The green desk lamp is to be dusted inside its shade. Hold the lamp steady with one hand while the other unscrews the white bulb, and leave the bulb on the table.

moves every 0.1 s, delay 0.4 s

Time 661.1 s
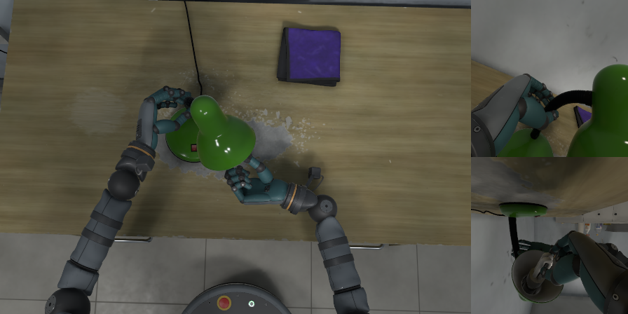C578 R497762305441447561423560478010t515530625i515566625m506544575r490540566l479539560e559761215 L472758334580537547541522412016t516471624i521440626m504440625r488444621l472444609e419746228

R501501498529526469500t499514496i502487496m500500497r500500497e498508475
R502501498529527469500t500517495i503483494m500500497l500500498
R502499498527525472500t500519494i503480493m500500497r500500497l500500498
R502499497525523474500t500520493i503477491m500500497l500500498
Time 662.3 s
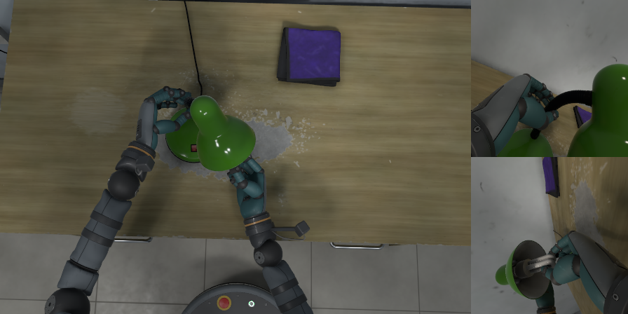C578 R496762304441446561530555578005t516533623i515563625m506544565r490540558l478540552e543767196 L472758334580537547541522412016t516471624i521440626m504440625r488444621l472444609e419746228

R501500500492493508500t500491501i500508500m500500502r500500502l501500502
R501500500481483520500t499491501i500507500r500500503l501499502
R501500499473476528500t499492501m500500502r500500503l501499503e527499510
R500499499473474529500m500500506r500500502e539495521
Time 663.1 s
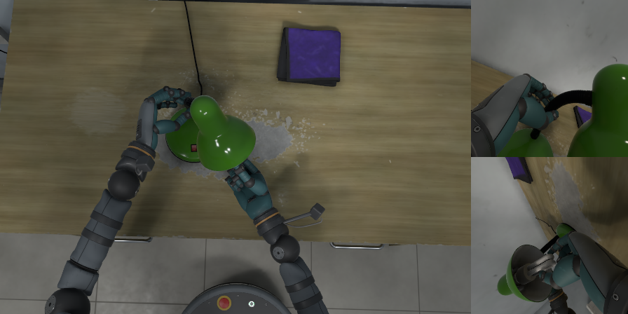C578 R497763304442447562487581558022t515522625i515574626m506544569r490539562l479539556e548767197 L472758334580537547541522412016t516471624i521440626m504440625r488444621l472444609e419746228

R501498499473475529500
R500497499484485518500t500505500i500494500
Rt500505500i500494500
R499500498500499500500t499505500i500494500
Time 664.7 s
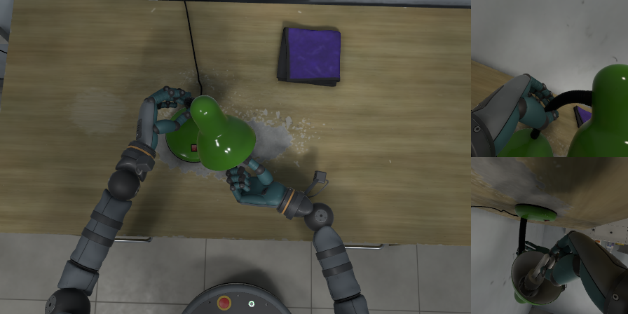C578 R497763305442447561435576503008t517531624i515563625m507544569r491540561l480539555e560762211 L472758334580537547541522412016t515471624i521440626m504440625r488444621l472444609e419746228

R501499499530527469500t504532485i499465481m500501498
R501500499528526471500t503525490i503472488
R500499499516516482500t500508497i502490497m500500501
R501498498504504495500t499499500i503501501r500500501
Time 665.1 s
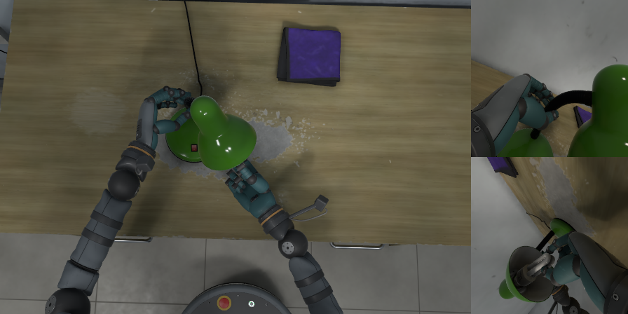C578 R497763305441447561488580558006t515533623i520563626m507544565r490540558l479540552e554766200 L472758334580537547541522412016t515471624i521440625m504440625r488444621l472444609e419746228

Rt498499500i502502500
R502499499499499502500t499498500i502501500
R501499500498499502500t499497500i501501499
R501499500498499502500t500493500i501504500m500500502r500500501l500499501
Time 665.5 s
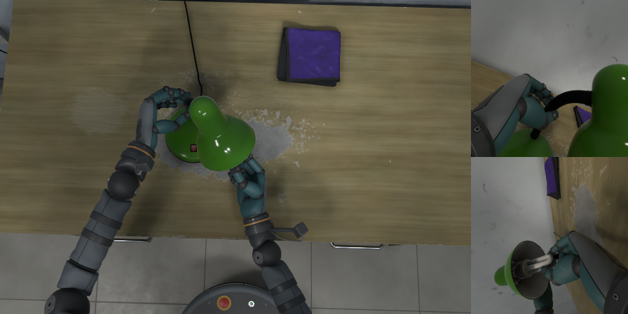C578 R497763305441447561531555577007t517532623i516564625m507545564r490541557l479540552e542767196 L472757334580537547541522412016t515471624i521440626m504440625r488444621l472444609e418746228

R501500499499499502500t500490501i499508500m500499505r500500503l500500503
R501500499497497503500i497508500m500500506r500500504l500499503
R501500499486487514500t500494501i497503500m500500506l500501504
R501500499476478526500m499500505r500500502l501500504
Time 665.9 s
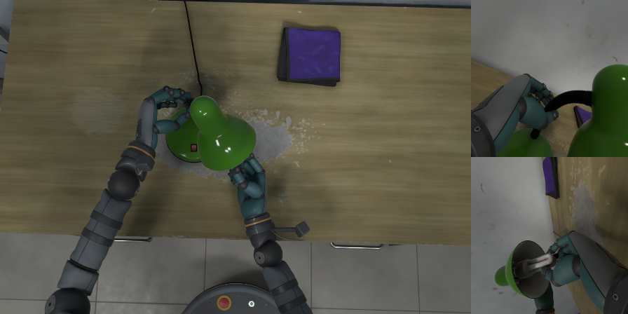C578 R497763305442447561528557577011t515530623i518568626m507544565r490541558l479540552e542767196 L472758334580537547541522412016t515471624i521440626m504440625r488444621l472444609e419746228

R501499499473475529500i499498500r500500502l501500504e535496516
R500500499474476527500r500500502
R500500499473475527500m500500501r500500502e528490524
R500500499471474529500t500501500i499499500r500500503
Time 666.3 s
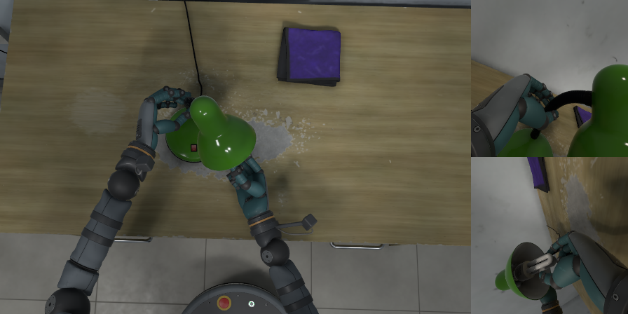C578 R497763305442447561508571570024t515521624i516575626m507544571r490541562l478540556e545767196 L472758334580537547541522412016t515471624i521440626m504440625r488444621l472444609e419746228

R500498499471473532500t500506500i500494500r500500502
R500498499471472532500
R500497498478479524500t500505500i500493500
R500497498491491511500t500505500i500494500
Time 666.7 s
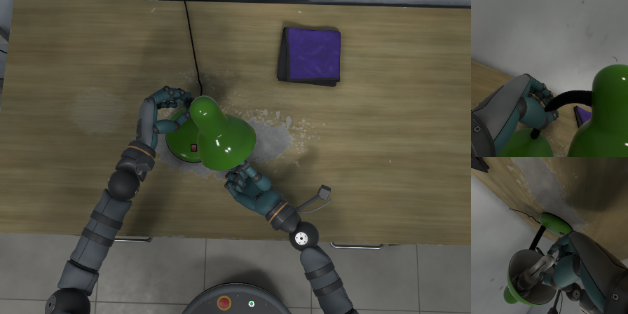C578 R497763305441448562454584527024t515520625i515574626m506543574r490540564l479539559e559765203 L472758334580537547541522412016t515471624i521440626m504440625r488444621l472444609e419746228

Rt500505500i500494500
R500499498500500500500t500505500i500493500
Rt500505500i500498500
Rt500508498i501489497
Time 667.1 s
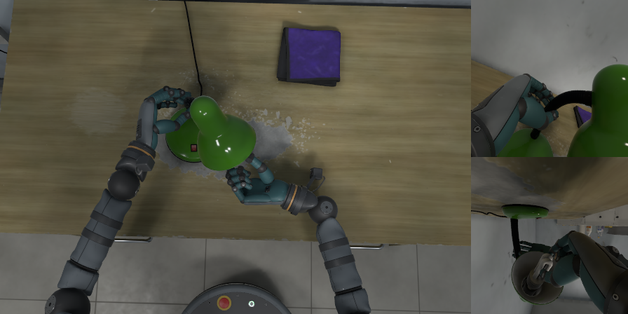C578 R497763305441447561423560478015t515526625i515568626m506543574r490540566l479539559e559761215 L472758334580537547541522412016t515471624i521440626m504440625r488444621l472444609e419746228

Rt502522492i504476490m500500497r500500497l500500498
R500500499508507492500t504534484i507464482
R500501499520517479500t504536483i508463481m500500497r500500497l501500497
R500501498527524471500i508463481m500500497r500500497
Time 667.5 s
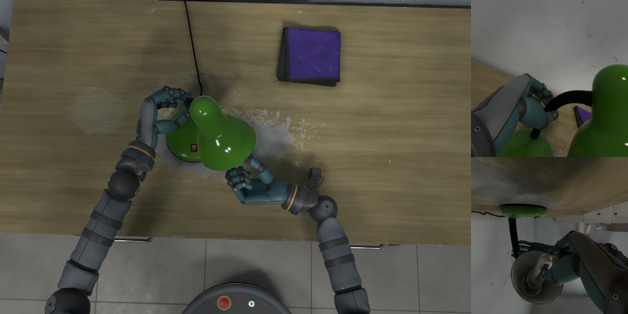C578 R497763304442447561423560478010t515529625i515565627m506543574r490540566l479539559e559761215 L472758334580537547541522412016t515471624i521440626m504440625r488444621l472444609e419746228

R501502498528526469500t501534484m500500497r500500497l501501498
R501502498528526470500m500500497r500500497l500500498e492508479
R501501497527524471500t498533484m500500497r500500497l500500498
R500500497527524470500
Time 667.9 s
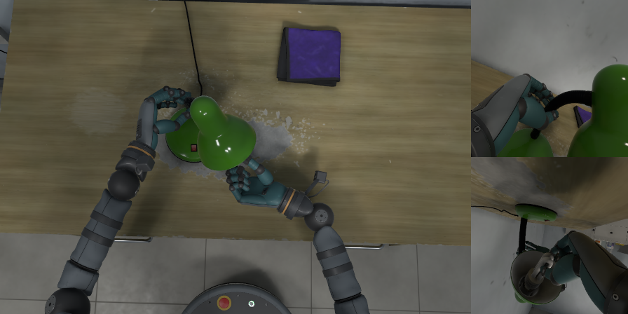C578 R497763305441447561435576504005t518533624i515562625m506544571r490540563l479539557e560762211 L472758334580537547541522412016t515471624i521440626m504440625r488444621l472444609e419746228

R501501498528525469500i508462480m500500497r500501497l500501498
R501502498528526468500
R500501498528527468500t498532485m500500497l500501498e474500503
R500502497523522474500e489498512
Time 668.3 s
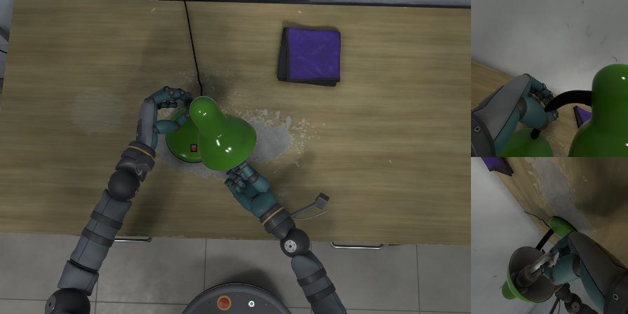C578 R497762305442446561482581555005t520534623i515563626m506544568r490540559l479540554e556766201 L472758334580537547541522412016t515471624i521440626m504440625r488444621l472444609e419746228

R503504496512512486500m500501498r499501499l500501498
R502504496
R501502497
Rt499533484i507466481r500502499
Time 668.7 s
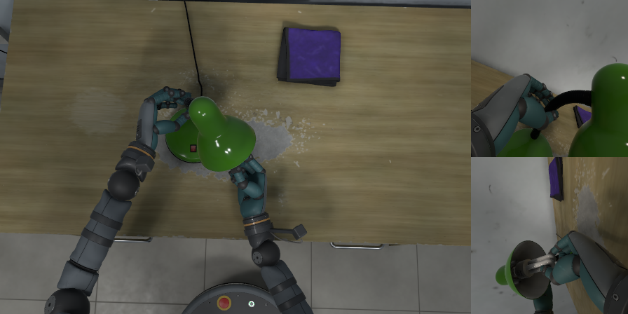C578 R497763305442446561539547579004t518534623i515561625m506544565r490541557l479541552e543767197 L472758333580537547541522412016t515471624i521440626m504440625r488444621l472444609e418746228

hold
hold
R503502497499499499500
R505504494498498498500
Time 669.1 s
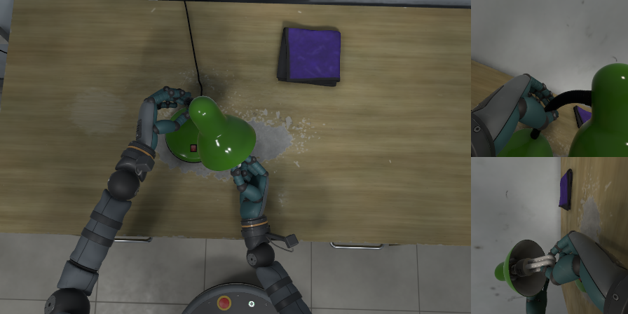C578 R498764303442447561547539579004t518533624i516560625m506545563r490542556l478542551e542767199 L472758334580537547541522412016t515471624i521440626m504440625r488444621l472444609e418746228

R507504493497498498500
R507503494497498498500
R508503494497498497500t499530486i506468483m500500499
R508503493496498497500t499523491i504475489r500500499 Lt501473491i499516494m500508497r501503499
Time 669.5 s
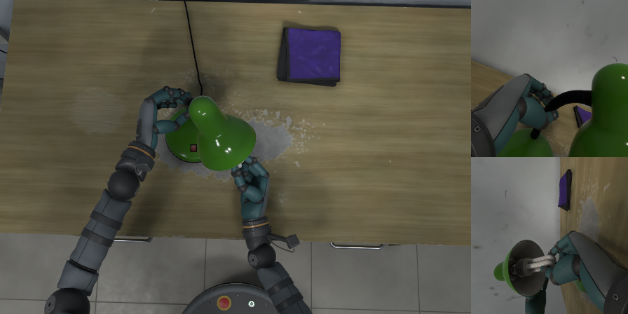C578 R499765303441448562547540579004t517533624i516560625m506545563r490543556l478542551e543767198 L472758334580537547541522412016t515471624i521440626m504440625r488444621l472444609e418746228

R508502493495497497500t499514495i503483494m500501498l500501499 L500499498t500490498i500505499m500503499r500501500
R509502493495497497500i502484494m500500499l500501500 Lt500501500i500499500m500499500r500499500l500499500
R510502493495497496500t502514495i500484494 Li500499500m500499500r500498500l500498500
R510501493495497496500t503515495m500500501l500500501 L500499498t500501499i500498499m500498499r500497500l500497500
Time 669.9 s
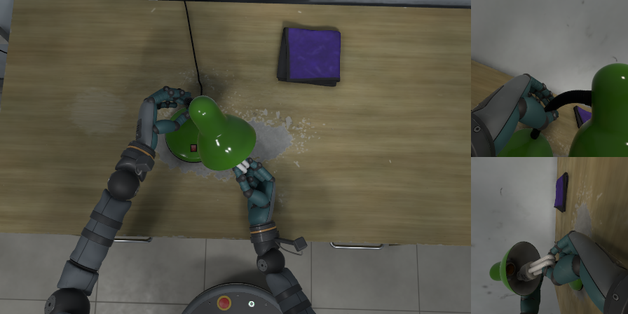C578 R501767300437454562546542578004t513533623i516560625m506545563r490543556l478542551e546767194 L472758334580537547541522412016t515471624i521440626m504439625r488444621l472444609e418746228

R510501492494497496500 L499499498t500502499i500498499m500498499r500497500l500497500
R510500492494496495500 L498498498t500504500i500494500m500495500r500493500l500493500
R511500492493496494500 L495496495t500509500i500489500m500490500r500485500l500487500
R512500492492496494500t503516495r500500501e486499488 L490493492t500512500i500485500m500486500r500481500l500481500
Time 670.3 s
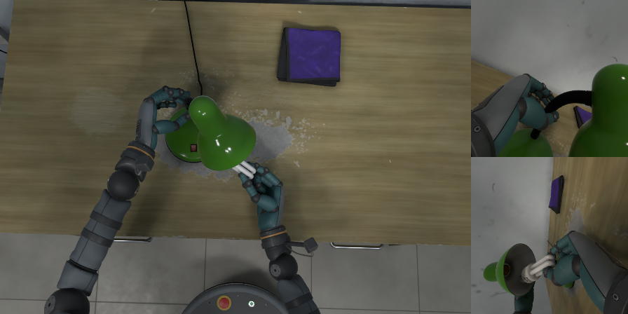C578 R505768298432463563545546577006t512532623i516560625m506545562r490543555l478543550e548768188 L472757334580537547541522412020t515473624i521438626m504438626r488443622l472443609e418746228

R513499491492495494500e488499491 L484491489t500510500i500487500m500487500r500485500l500484500
R513499492492495493500e496499496 L481488487r500491500l501489500
R512499493491495493500e505500500 L479485486i500497500r500496500l501494500
R512499493491495493500e510501502 L479484485
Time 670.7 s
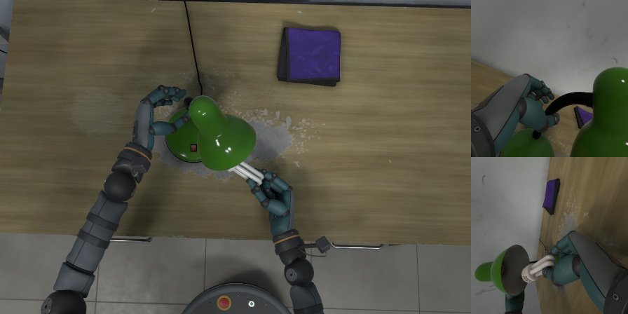C578 R509769294425475562545550574006t513532624i516560625m506545562r490543555l477542551e546767182 L470756332580537547541522412034t515479624i521430626m504430625r488432622l472433609e417745227

R512497493494494493500e521500504 L481485486
R510496493497492494500t503518494i503483493e534498505 L484487488
R507496490501490495500t503517495i502485495e541495503 L489491491
R504495485505488496500 L493494494
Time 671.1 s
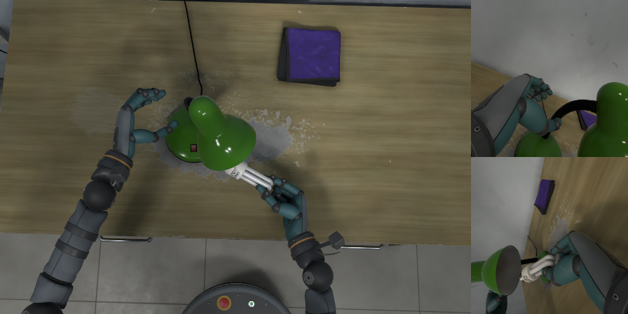C578 R514770291419492558545555570006t513532624i516560625m506545562r490543556l478542551e544767179 L460751327580537547541522412052t515487624i521420626m504420625r488420622l473418609e408741222

R503492481507487495500 L496496496
R503490478508486495500
R503489475509485494500
R503488474509485493500t503520493i504480492
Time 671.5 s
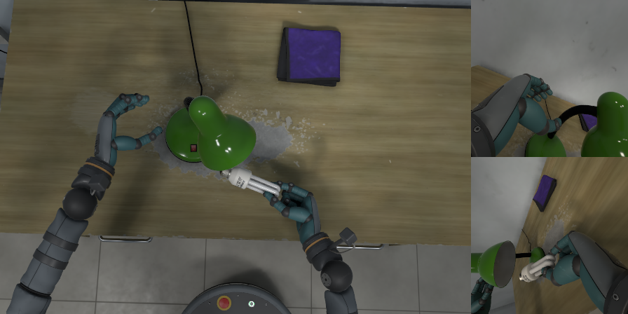C578 R518769287412501547540553575006t514532624i516560625m506545562r490543556l478542551e557766180 L453746323580537547541522412052t515487624i521420625m504420625r488419622l473417609e401735217

R503487473509486493500t503518494i503482493
R503486473510486493500t503521492i504479491e531476496
R502486475510487492500t503525490i503476489e523479496
R502486477510488491500t504529488i505473487
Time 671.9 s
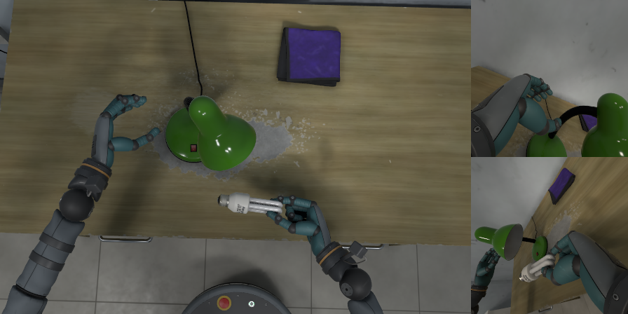C578 R518765276404505527527539588006t514532624i515560625m506545562r490543556l478542551e577759178 L453746322580537547541522412052t515487624i521420625m504420625r488419622l473417609e400734217

R502487482511488490500t505532486i504470485
R502489487511489489500t506534484i503467482
R503491496510491488500t506535483
R503493504510493486500
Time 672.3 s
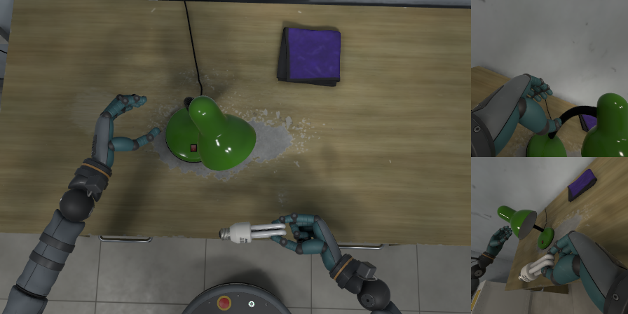C578 R519759264402515509513524596005t515532624i520560625m506546562r490543556l478542551e591748176 L453746322580537547541522412052t515487624i521420625m504420625r488419622l473417609e400734217

R504496516509495485500
R505500526507497484500
R506503536506500484500
R506506542504502483500
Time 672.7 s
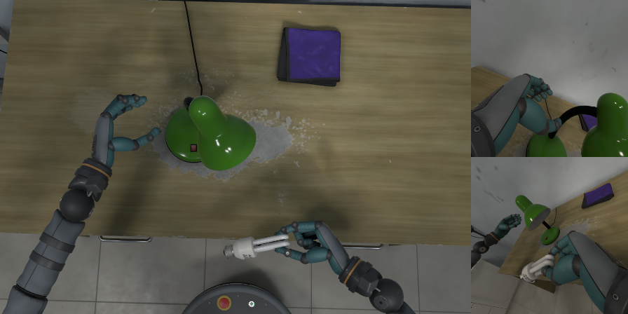C578 R521756260405532498500507600005t515533624i516559625m506546562r490543556l478542551e597742177 L453746322580537547541522412052t515487624i521420625m504420625r488419622l473417609e400734217

R505508545502504483500
R505508545500506484500
R505507541499507485500
R504506535498507485500e481505536
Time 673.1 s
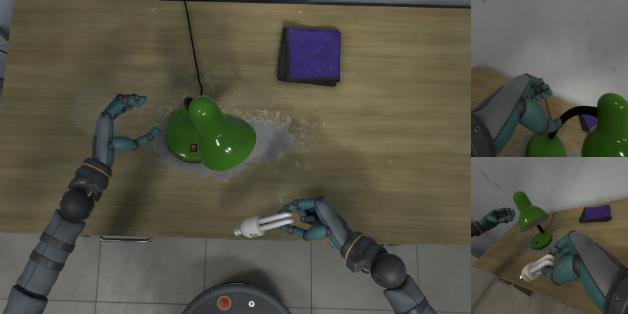C578 R523757274416555499497497600005t515533624i516559625m506546562r490543556l478542551e598741190 L453746323580537547541522412052t515487624i521420625m504420625r488419622l473417609e400734217

R503503524497506488500e484503528
R502501513498505492500
R501500505499503495500t506531486i506470485
Rt504524490i504477490m500500499r500500499l501500499
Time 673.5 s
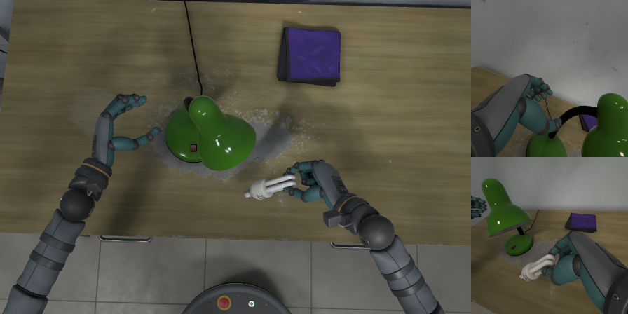C578 R526762293432573505505498600005t515533624i516559625m506546562r490543556l478542551e592745208 L453746323580537547541522412052t515487624i521420625m504420625r488419622l473417609e400734217

Rt503516495i502485495
Rt502516495i502486495
hold
Rm500500501l500500501
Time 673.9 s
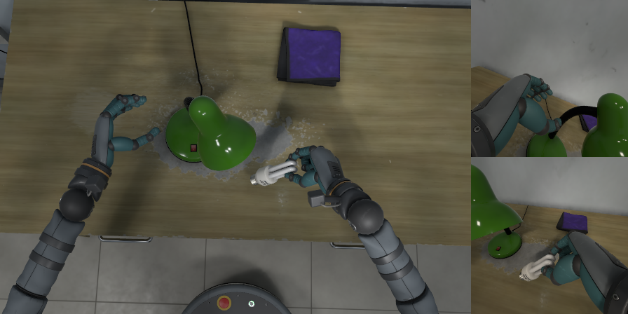C578 R527763299441581506510500599005t516533624i516559625m506546562r490543556l478542551e587745216 L453746323580537547541522412052t515487624i521420625m504420625r488419622l473417609e400734216

R496503500t502515495i502486495
R489508502t502514495i502487495
R487513503t502514496i502488496
R492516502t502513496
